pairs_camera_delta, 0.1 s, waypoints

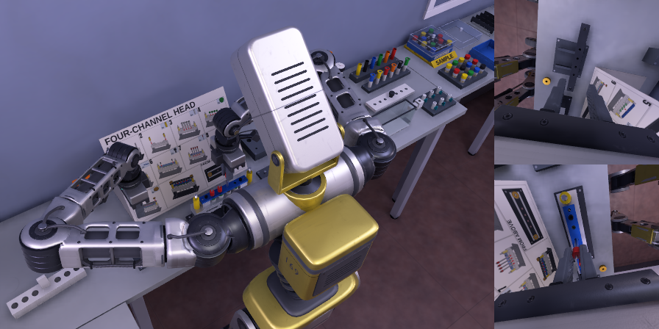R -57 27 1342, -3 65 76, 56 64 -52, 12. L -299 117 1240, -3 65 76, -56 -64 52, 36. Base. Camera 1216, 3 -65 -76

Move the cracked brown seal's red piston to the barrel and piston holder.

R: position x=+10 y=-33 z=-15 rotation rx=+0.1 ry=-0.4 rz=-0.4 grip=-12 | L: position x=+0 y=+0 z=+0 rotation rx=+0.0 ry=-0.1 rz=-0.1 | base forward=+0 left=+0 turn_left=+0.0
